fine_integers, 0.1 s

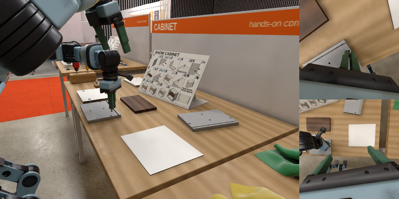R 472 -299 1094, 33 7 -94, 21 -98 0, 110. L 513 -102 825, 0 -1 -100, -71 -70 0, 6. Base. Camera 273 -886 1139, 45 83 -33, 88 -48 1
47234,-29931,109425,-30420,-3303,-5332,11000,51277,-10170,82511,28942,-12060,55,629,0,0,0

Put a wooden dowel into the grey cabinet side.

47232,-29927,109446,-30423,-3302,-5326,11000,51057,-10051,81911,28940,-12068,50,37,-3,-4,-1
